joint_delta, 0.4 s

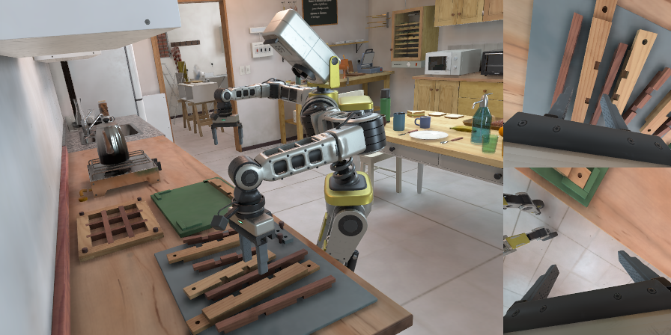R joints 99 44 -93 95 97 -93 -33, 471 -200 150, 0 0 -100, 100 -9 0, 110. L joints 76 116 -84 88 -83 83 17, 182 651 96, 0 0 -100, 71 -71 0, 52. Torso joints 453. Base. Camera 4 1318 544, 23 -92 -32, -97 -21 -10

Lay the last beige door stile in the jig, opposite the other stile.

L497495468497502466497500 B500500500
